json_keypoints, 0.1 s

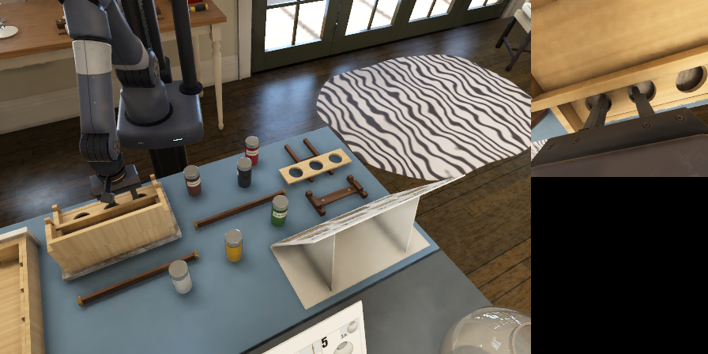R 438 -62 51, 0 0 -100, 26 -96 0, 46. Base. Camera 1051 166 820, -63 18 -75, 21 98 5
{"arm": {"points": [438.2, -62.3, 170.6, 429.1, -30.8, 50.6, 446.4, -94.1, 50.7]}, "base": [0.0, 0.0, 0.000]}

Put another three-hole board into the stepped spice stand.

{"arm": {"points": [437.6, -59.3, 205.1, 427.3, -23.9, 85.1, 446.8, -95.0, 85.1]}, "base": [0.0, -0.1, 0.000]}
